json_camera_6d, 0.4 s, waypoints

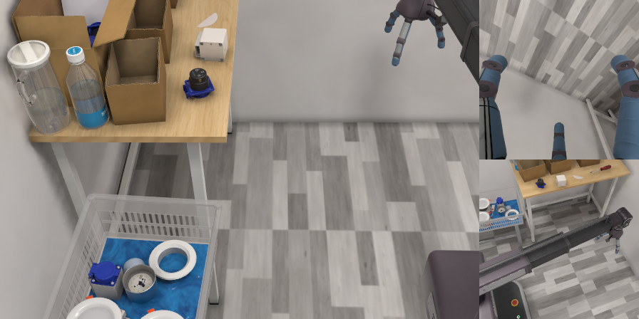R 428 -294 1500, 4 69 72, -100 -1 6, 142, tips 0 -82 147, 71 41 147, -71 41 147. Camera 1507, -4 -69 -72
{"arm": {"position": [0.428, -0.294, 1.500], "rotation": [-0.045, 0.719, -0.693, -0.998, -0.005, 0.059], "gripper": 0.142, "thumb": [0.000, -0.082, 0.147], "index": [0.071, 0.041, 0.147], "middle": [-0.071, 0.041, 0.147]}}

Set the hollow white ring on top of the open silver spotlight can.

{"arm": {"position": [0.402, -0.261, 1.470], "rotation": [-0.132, 0.716, -0.685, -0.990, -0.068, 0.120], "gripper": 0.133, "thumb": [0.000, -0.075, 0.146], "index": [0.064, 0.037, 0.146], "middle": [-0.064, 0.037, 0.146]}}
